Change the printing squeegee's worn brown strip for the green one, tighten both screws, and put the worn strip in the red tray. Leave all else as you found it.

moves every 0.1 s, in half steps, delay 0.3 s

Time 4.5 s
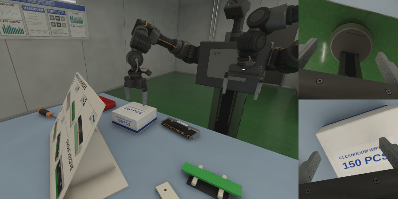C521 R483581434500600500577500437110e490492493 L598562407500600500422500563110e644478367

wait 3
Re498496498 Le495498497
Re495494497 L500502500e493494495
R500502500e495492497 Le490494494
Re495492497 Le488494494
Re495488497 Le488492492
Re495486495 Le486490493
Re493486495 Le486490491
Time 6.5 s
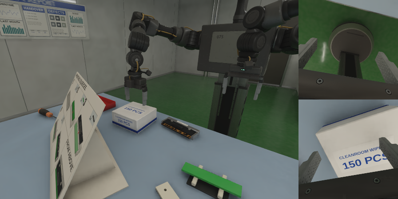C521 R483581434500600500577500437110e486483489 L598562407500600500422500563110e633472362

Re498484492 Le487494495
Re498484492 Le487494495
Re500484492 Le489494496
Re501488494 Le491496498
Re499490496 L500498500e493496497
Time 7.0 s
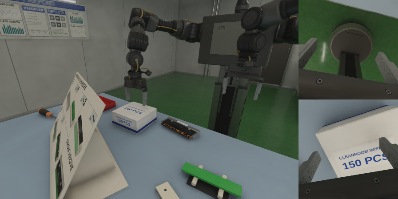C521 R483581434500600500577500437110e486479487 L598562407500600500422500563110e630470360

R500496500e499490496 Le495496497
Re499492496 Le496496499
hold
Re500494498 Le498496500
hold
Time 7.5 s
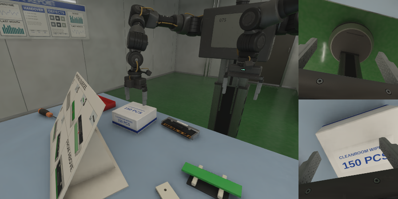C521 R483581434500600500577500437110e486476485 L598562407500600500422500563110e628469360

hold
hold
hold
R512488508500490500500e494496512 L507492484500488500460e517480494
R524476515500476500500e491492523 L515486466500472500460e533464490
R538462522500454500500 L522478444500450500460e561462478
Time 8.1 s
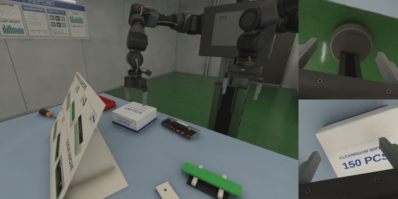C521 R483581434500600500577500437110e486475485 L598562407500600500422500563110e628469360

R549452528500434500500 L529474428500430500500e582472471
R552452529500418500500e494468528 L531472421500414500462e588480472
R547456526500408500500e493476524 L530474423500404500500e581484479
R538462522500402500500e500472516 L524476433500398500500e570486484
R532468521502402500500e504464507 L520480442498396500500e559490489
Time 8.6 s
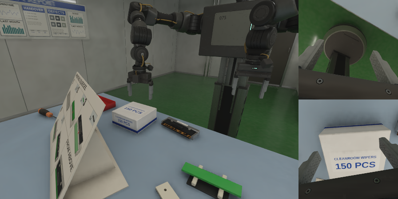C521 R492573439500600500595500470110e484469491 L603557394500600500404500527073e643461354

R529472520502404500500e505466505 L517484451498398500500e548494493
R530472516502402500500e505468505 L518484453500398500500e544494494
R528474516500404500500e498486511 L516484455500400500500e538494497
R526474517500404500500e497492513 L515486460500398500500e530478503
R526476517502404500500e500486510 L514486462500398500500e526476504
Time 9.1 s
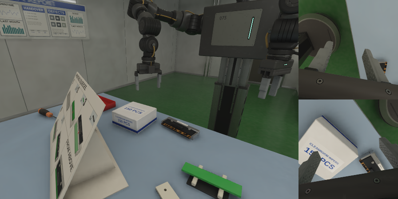C521 R502563445500600500579500561110e484461494 L609552377500600500426500433057e659459351

R526474517502402500500e505476503 L512484464500398500500e527486502
R528474516500402500500e507472505 L514486464500396500500e526498498
R530472516500402500500e508470506 L514490464500396500500e524500499
R531470518500402500500e508470506 L512490464500398500500
R531468520502402500500e508470506 L513488466500398500500
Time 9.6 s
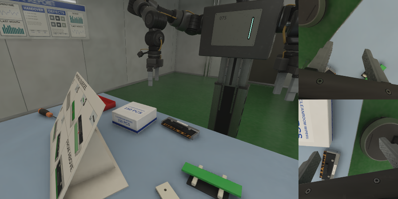C521 R508557449500600500512500599110e485457496 L612548368500600500500500400057e667455351

R536464523502404500500e510468506 L513486468500398498500e517486504
R543460525500406500500e512464508 L513488468500398498500e515482505
R547456528500416500500e512460509 L513488466498398500500e515490503
R550454530500432500500e514460507 L513488466498398500500e518500500
R540462524502452500500e513466505 L513488466500398500500e518504498
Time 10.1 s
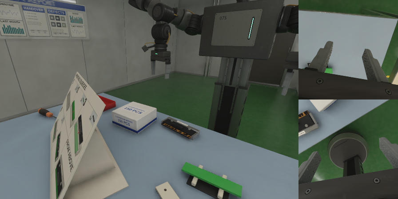C521 R518547455499600500425500567110e487448498 L616545358500600501585500447057e672454352

R526474515502472500500 L512488464500398500500e518502500
R512488508502488498500 L512488464500396500500e513488505
R503496503500496498500 L512486462500396500500e512484506
L514486462500398500500e509496502
L516486461500398500500e512504499
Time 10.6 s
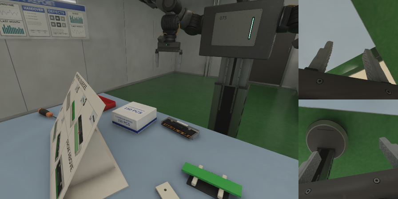C521 R527539460499600500406499534110e490441499 L619542350500600500596500527057e677453352

L517486457500398500500e511500502
R502500498 L518484453500398500500e505488505
L519482448500398500500e503490503
L518480445500398500500e504496501
L523478437500398498500e498492502
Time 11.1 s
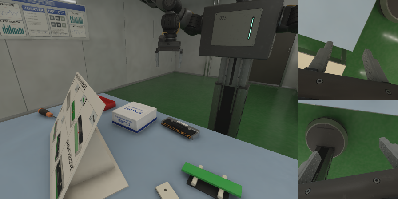C521 R527539460500600500406500533110e490441500 L623539339500600500536500593057e680452353

L529476428500400498500e491486504
L529474421498410500500e490490502
L528474426498426500500
L522480444500448500500
L514486462500468500500
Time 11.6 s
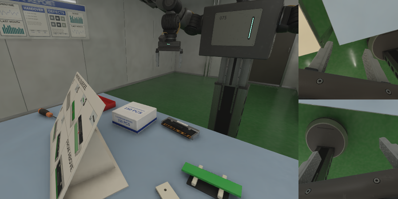C521 R527539460500600500406500533110e490441499 L629533323500600500448500586057e679449353

L506494482
hold
L500500500
hold
hold
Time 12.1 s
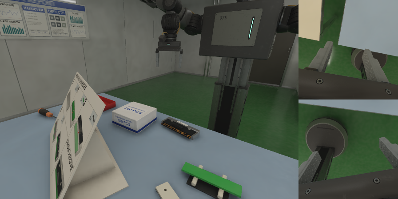C521 R527539460500600500406500533110e490441499 L633529312500600500423500563057e677450353

B501500498
L500500500500498500500 B503500493
B507500485
L498500500 B511500477
R496502501 L494500499 B514500470
B517499463
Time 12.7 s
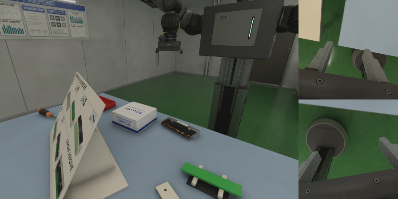C521 R526539461500600500406500534110e489441501 L630529311500600500423500564057e673450351

L496500501 B521499456
B524499451
L496500501 B526499445
L496500501500502500500 B529498439
R498500502 B532498432
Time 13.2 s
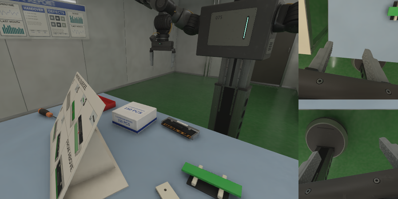C521 R514539470500600500413500549110e484441516 L593529306500600500434500575057e643450339

B533498431
B535498427
B537497423
B537497420
B538497419
